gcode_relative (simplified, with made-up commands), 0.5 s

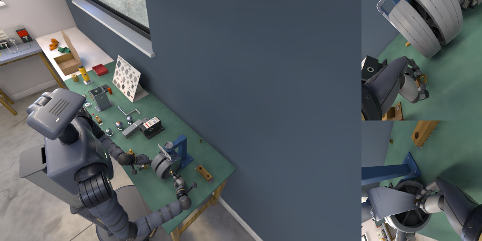R 424 -146 80, -18 98 0, 56 10 -82, 2, tips 15 38 125, 23 56 126, 6 56 125, -10 40 66, -22 39 59. L 295 27 20, 0 0 -100, -100 -7 0, 14, tips 17 -26 106, 17 -66 108, 6 -44 67, -10 -42 60, -22 -40 54. Base. Camera 235 -603 1178, 32 57 -76, 86 -50 -2

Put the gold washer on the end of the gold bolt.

T1 G91 G1 X0.0 Y0.0 Z0.0 A0.0 B0.0 C0.0 S3.6
T1 M100 (index) 1.1 0.5 -0.9
T2 G91 G1 X11.2 Y3.6 Z24.1 A-10.8 B4.1 C5.6 S11.4
